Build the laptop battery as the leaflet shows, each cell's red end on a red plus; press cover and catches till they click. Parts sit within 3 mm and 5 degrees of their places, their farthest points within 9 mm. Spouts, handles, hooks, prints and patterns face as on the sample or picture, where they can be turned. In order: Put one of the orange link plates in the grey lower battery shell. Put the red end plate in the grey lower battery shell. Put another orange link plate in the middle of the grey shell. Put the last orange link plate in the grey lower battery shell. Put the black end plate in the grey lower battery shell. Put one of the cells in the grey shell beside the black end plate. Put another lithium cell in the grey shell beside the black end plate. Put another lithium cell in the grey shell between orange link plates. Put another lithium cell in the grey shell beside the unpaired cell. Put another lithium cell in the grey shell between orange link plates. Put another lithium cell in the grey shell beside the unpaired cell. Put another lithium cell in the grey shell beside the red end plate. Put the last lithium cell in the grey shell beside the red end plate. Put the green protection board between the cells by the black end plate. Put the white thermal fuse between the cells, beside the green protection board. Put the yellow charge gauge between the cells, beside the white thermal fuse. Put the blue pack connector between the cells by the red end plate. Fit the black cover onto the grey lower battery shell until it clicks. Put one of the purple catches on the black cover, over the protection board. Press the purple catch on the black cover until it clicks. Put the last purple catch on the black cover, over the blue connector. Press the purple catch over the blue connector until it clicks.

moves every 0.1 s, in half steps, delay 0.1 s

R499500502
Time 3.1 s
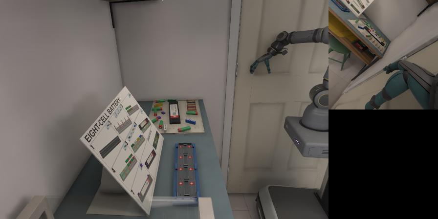C524 R642588564500600500402500519081t513490603i518589604m503590605e703538492

B503502501
B509506502
R496500499 B518513504
B528519506
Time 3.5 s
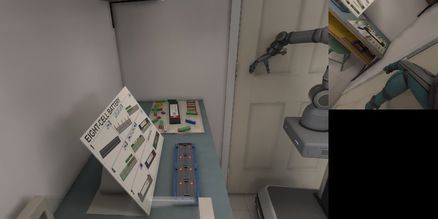C524 R639588563500600500402500518081t513490603i518589604m503590605e701538492

B536525509
B543529510
B548533511
B552536512
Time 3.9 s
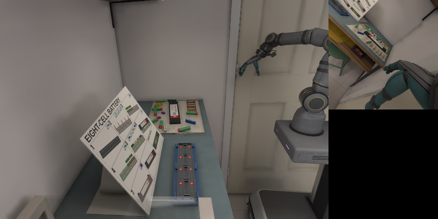C524 R619588553500600500401500516081t513490603i518589604m503590605e685538484

B554537513
B554537513
B553537513
B551535512
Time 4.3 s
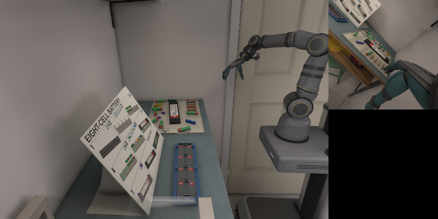C524 R590588538500600500401500512081t513490603i518589604m503590605e659538472

B546532510
B540527509
B532522508
B524516506
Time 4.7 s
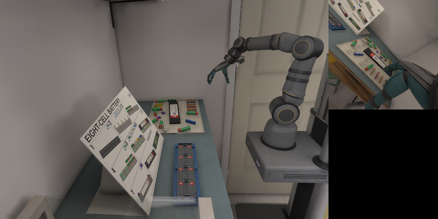C524 R567588525500600500400500509081t513490603i518589604m503590605e637538461

B515511504
B507505501
hold
hold
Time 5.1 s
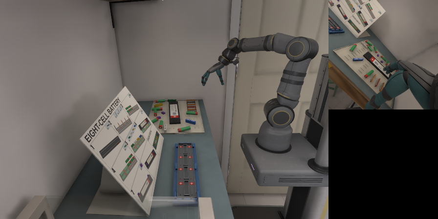C524 R561588520500600500400500508081t513490603i518589604m503590605e630538456

hold
hold
hold
Ri499500500m500494500
Ri497500500m500472495
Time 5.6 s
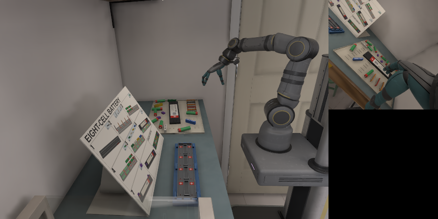C524 R561588521500600500400500508081t513490603i518589604m503590605e630538456

Ri496500500m501453477
Ri496500500m502455463
Rm502474466
Rm501491479
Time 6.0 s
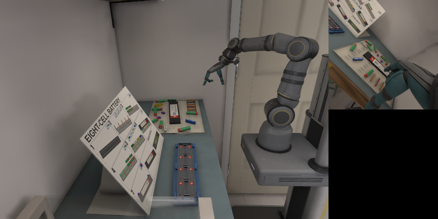C524 R561588521500600500400500508062t513490603i514589604m505541579e630538456

Rm500498492
Rm500499495
R496500502t500502501i500497501
R486506505t500508501i500492501
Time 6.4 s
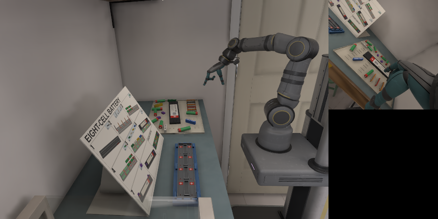C524 R561588521500600500400500508060t513489603i513588604m505536564e630538456

R473514509t500511501i500490501
R452522517t500510501i500496500
R436530522
R419542527t500500499i500500499
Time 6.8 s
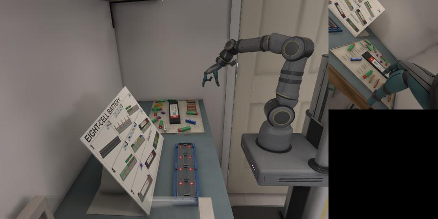C524 R556590523500600500400500508044t513500606i513578606m505536563e626538458

R409552531t500498498
R406562532t500497499i500499500
R411572531t500510501i500489501m500500498
R431580525t500502500i500499500m500500499
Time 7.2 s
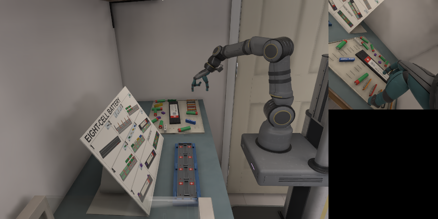C524 R542599527500600500400500508045t513499604i513578605m505536563e609538462

R448582519t500509500i500492500m500500499
R470576513t500497499i500505499m500500501
R485568506
R494556501500498500500
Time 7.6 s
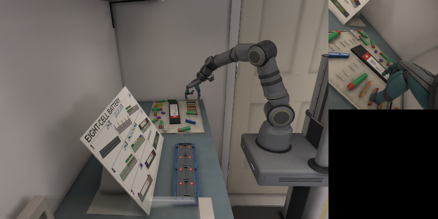C524 R534612530500600500400500508037t513505605i513573606m505536562e596541465

R498544499t500498500
R498532499
R500522500
R500516500
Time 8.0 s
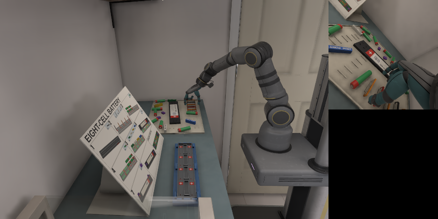C524 R533619530500600500400500507042t513502604i513577605m505536563e593543467

R500512500
hold
hold
hold
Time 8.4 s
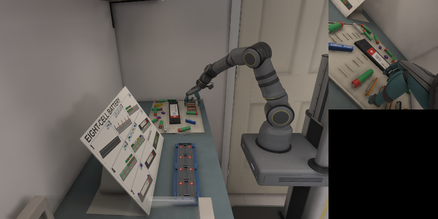C524 R533621530500600500400500507042t513502604i513577605m505536563e592543467

hold
R498508499
R497516498
R497526498
R498530499
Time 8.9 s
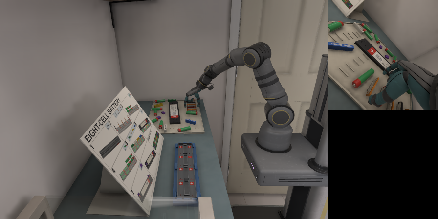C524 R533622530500600500400500507042t513502604i513577605m505536563e592544468

R498530499
R500528500
R499522502
R499514502
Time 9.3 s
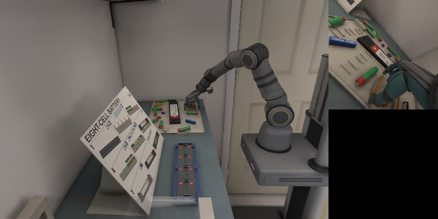C524 R533627530500600500400500507042t513502604i513577605m505536563e590545469

hold
R500504500
hold
hold
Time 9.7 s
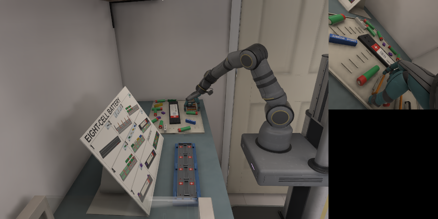C524 R533629530500600500400500507042t513502604i513577605m505536563e589545469

hold
Rt500503500i500496500
R498502499t500505500i500494500
Rt500505500
Rt500504500i500494500
Rt500504500i500494500
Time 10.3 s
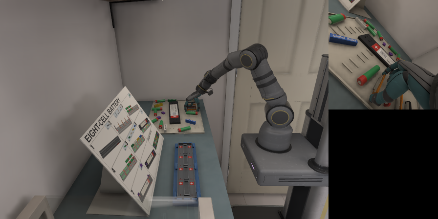C524 R533629530500600500400500507036t513505604i513572605m505536563e589545469

Rt500499500i500499500
Rt500504500i500496500m500500499
R499498502t500510500i500491500m500500497
R499490502t501514499i501488499
R499482502m500500497
R500468500t501513499i501487499m500500497
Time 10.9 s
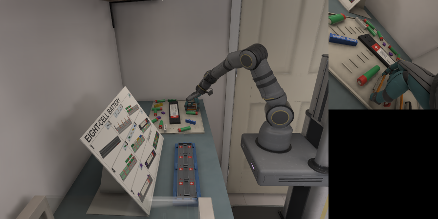C524 R533629530500600500400500507033t513507605i513569605m505536560e589545469

R500456500
R500452500m500500497
R500458500t500513499
R500470500
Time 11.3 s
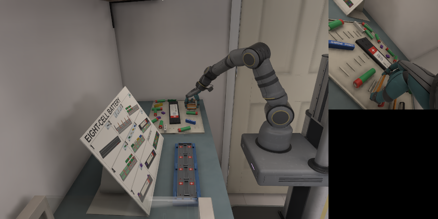C524 R533623530500600500400500507033t513508604i513569605m505536557e592544468

Rm500500498
hold
hold
Rm500501498
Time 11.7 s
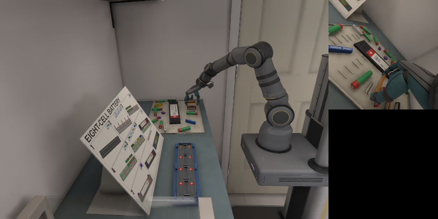C524 R533619530500600500400500507033t513508604i513569605m505536555e593543467

hold
R498496493
R494488478
R491478456
R489470432
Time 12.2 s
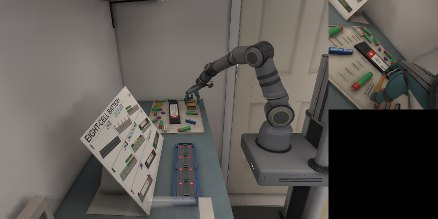C524 R533618528500600500400500507033t513508604i513569605m505537553e594542466

R484470408
R481474386
R479482371
R478488363
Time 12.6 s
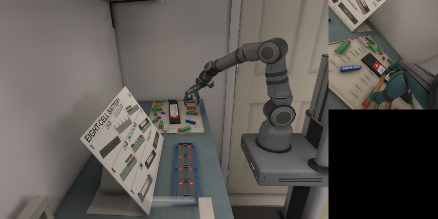C524 R530614512500600500400500507033t513508604i513569605m505537553e604539461

R478494360500500500500
R476496359
R476498359
R476498359
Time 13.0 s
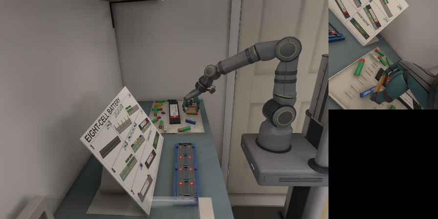C524 R527613489500600500400500507033t513508604i513569605m505537553e617537458

R476498359
R476500359
R476500359
R478500357
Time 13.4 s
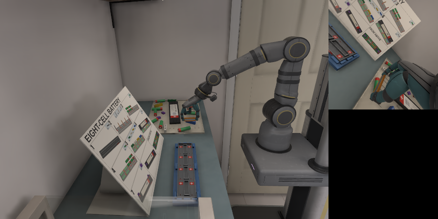C524 R523612466500600501400500507033t513508604i513569605m505537553e621537456

R478500357
R478500357497502500500
R478500360
R476500359
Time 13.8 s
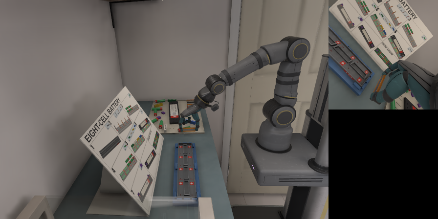C524 R519612443501600501400501507033t513508604i513569605m505537553e619537453

R476500359
R476500359
R478500360
R478498360
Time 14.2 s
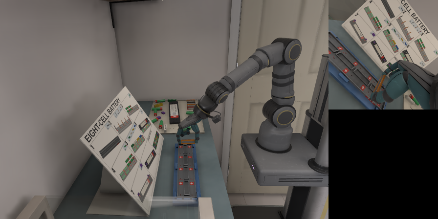C524 R516613419501600500400501508033t513508604i513569605m505537553e610537450

R479500366
R480504374
R482510391
R486518409
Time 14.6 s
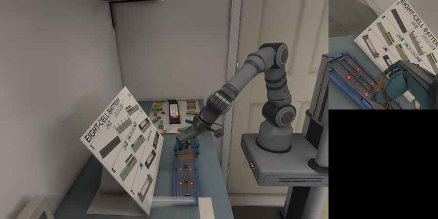C524 R512613397501600500400501508033t513508604i513569605m505537553e597540446

R490526434
R493532462
R495534484
R498528496
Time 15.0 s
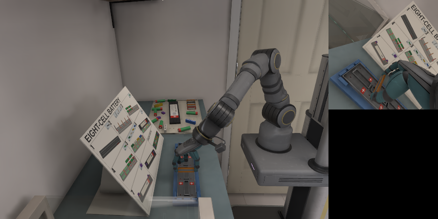C524 R511617386501600500400501508033t513508604i513569605m505537553e589544441

R500524500
R502518501
R499514502
R499510502
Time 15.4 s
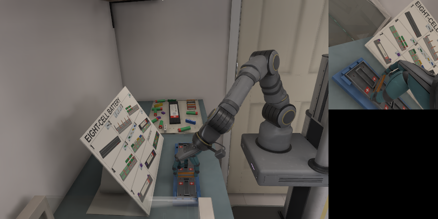C524 R511621386500600500400500508033t513508604i513569605m505537553e587545440

hold
R500504503
hold
hold
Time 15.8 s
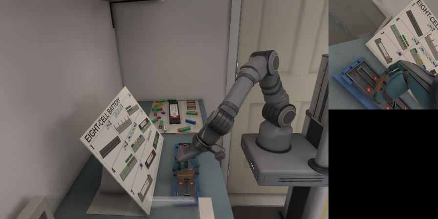C524 R510622386500600500400500508033t513508604i513569605m505537553e587546440

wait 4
R499498504
hold
hold
R499498502
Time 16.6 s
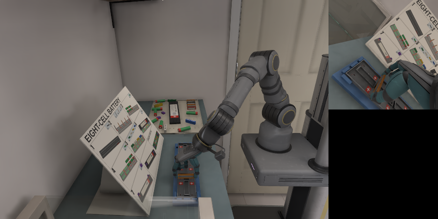C524 R510622386500600500400500508033t513508604i513569605m505537553e587546440

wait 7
R500500503
R502502504500502497500
R502504504
R500506503
R500508500
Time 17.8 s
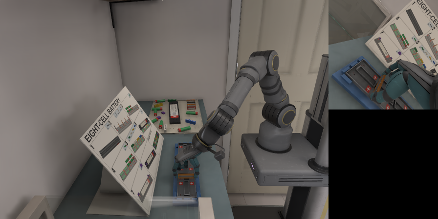C524 R511623386501600500400501509033t513508604i513569605m505537553e587546440

R500508500
R500506503
R500504503
hold
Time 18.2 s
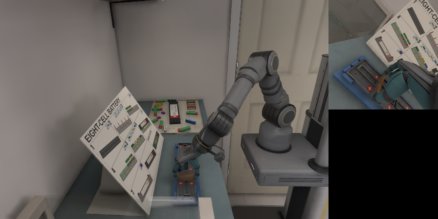C524 R511624386501600500400501509033t513508604i513569605m505537553e586546439

hold
Rt501510499i501490499
R499504502t500503500i500497500
Rt500499500i500501500
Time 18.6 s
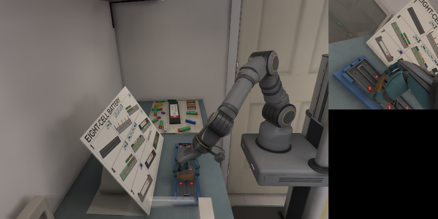C524 R511624386501600500400501509033t513508604i513569605m505537553e586546439

Rt500499500i500501500
Rt500498500i500502500
Rt500498500i500502500
Rt500495500i500506500m500500501
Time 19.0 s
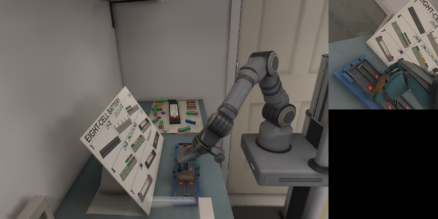C524 R511625386501600500400501509036t512505604i512572605m505537553e586546439

Rt500496500i500507500m500499505
Ri500505500m500499506
Ri500501500m500499506
Rm500500505
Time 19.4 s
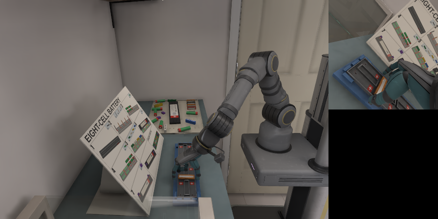C524 R511625386502600500400502509043t512501604i512578605m505536558e586546439

hold
R500492503
R500482503m500500501
R500468503
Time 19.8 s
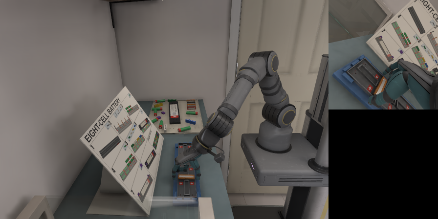C524 R511624386502600500400502509043t512501604i512577605m505536562e586546439

R499458502
R499454502
R500458500
R500466500
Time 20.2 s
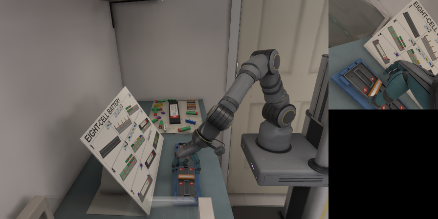C524 R511618386502600500400502509043t512501604i512577605m505536562e588545440

hold
hold
hold
hold
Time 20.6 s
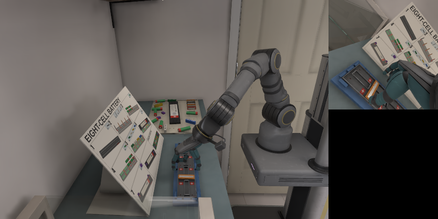C524 R511615386502600500400502509043t512501604i512577605m505536562e589544441

hold
Rt500499500i500502500
Rt500495500i500505500
Rt500491500i500509499
Rt501490499i501509498
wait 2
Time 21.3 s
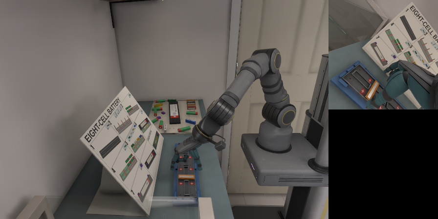C524 R511615386502600500400502509055t512493604i512586605m505536562e589544441

Ri500502500
hold
hold
hold
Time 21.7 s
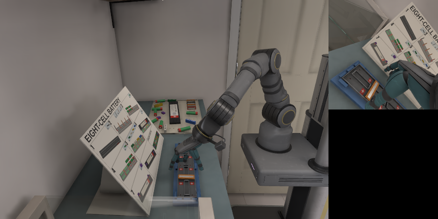C524 R511615386502600500400502509060t513490603i513590604m505536562e589544441

R498494503500486500500t500507501i500497501
R496490505500470500500t500510498i500492501
R495490506500458500500t500513494i500489497
R496490505499454502500t500513488i500488492
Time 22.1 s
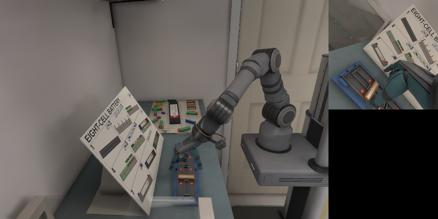C524 R510614386502600500400502502053t513495604i513586605m505536562e589544442

R496492505499452502500t500511488i500488487
R495492506499450502500t500511492i500490490
R494494508500450500500t500510496i500490494
R494494508500450500500i500493499
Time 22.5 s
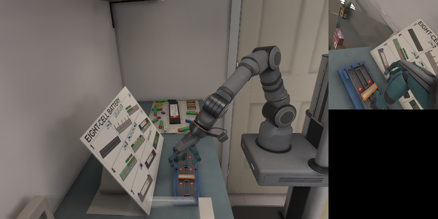C524 R510613387501600500403501475030t513510592i513569594m505536562e591543446

R494496505500450500500t500502499i500496499
R492496507499450502500
R492496507499450502500t500501500i500497499
R494498508499450502500
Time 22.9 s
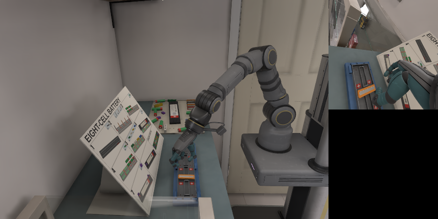C524 R509612388501600501414501449021t513516590i513563592m505536562e589543450

R494500508500450500500i500497500
R494502508500450500500t500499500i500498500
R494504505498450499500t501503499i501496499m500500499
R496504505497452500500t500499500i500499500m500500501
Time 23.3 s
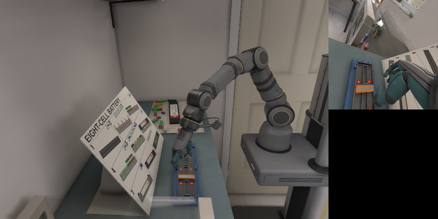C524 R508612389500600501432501427018t513518591i514560591m505536562e583546457

R496506505497452500500t500503499i500497499m500500499
R496506505499450502500t500500501i500502501m500500501
R496508505500450500500
R498508503500450500500
